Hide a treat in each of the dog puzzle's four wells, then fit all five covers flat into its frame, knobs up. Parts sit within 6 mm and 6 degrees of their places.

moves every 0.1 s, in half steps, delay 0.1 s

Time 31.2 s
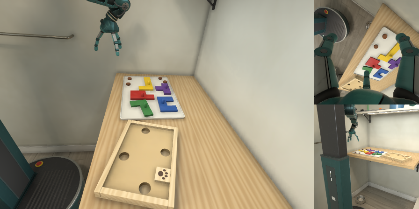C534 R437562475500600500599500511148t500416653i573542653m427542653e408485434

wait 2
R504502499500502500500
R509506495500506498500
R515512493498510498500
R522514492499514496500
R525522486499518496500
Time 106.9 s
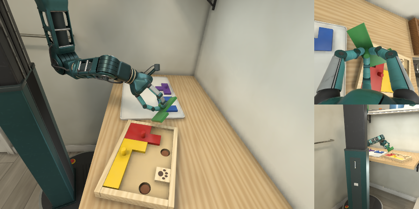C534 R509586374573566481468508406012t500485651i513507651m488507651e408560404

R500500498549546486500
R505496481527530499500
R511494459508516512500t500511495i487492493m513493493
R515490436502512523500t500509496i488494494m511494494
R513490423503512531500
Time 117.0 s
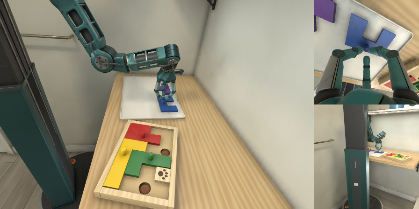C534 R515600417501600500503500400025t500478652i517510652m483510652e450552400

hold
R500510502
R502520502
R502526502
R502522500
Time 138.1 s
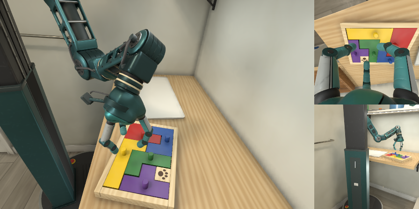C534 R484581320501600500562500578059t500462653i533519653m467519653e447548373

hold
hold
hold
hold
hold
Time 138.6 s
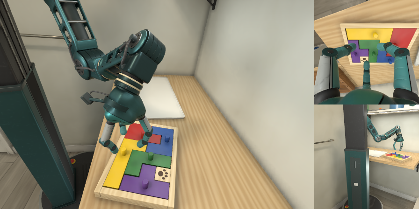C534 R483581320501600500562500578060t500462653i533519653m467519653e447548373

hold
hold
hold
hold
hold
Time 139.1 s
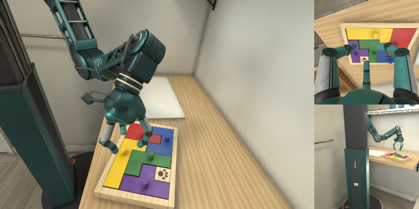C534 R483581320501600500562500578060t500462653i533519653m467519653e447548373

hold
hold
hold
hold
hold
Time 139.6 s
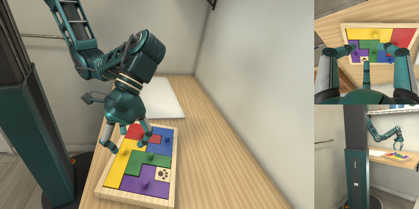C534 R484581320501600500562500578060t500462653i533519653m467519653e447548373

done
